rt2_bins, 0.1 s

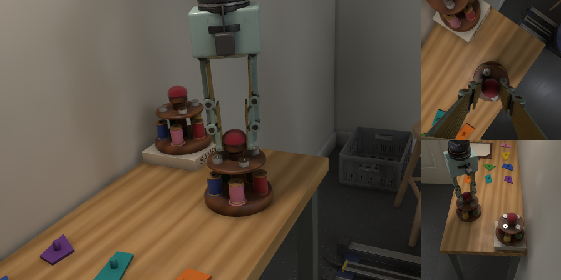R 764 -574 138, 0 0 -100, -43 90 0, 45. Camera 1490 -178 487, -78 -48 -39, -49 87 -9

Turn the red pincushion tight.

0 128 128 128 128 128 97 204
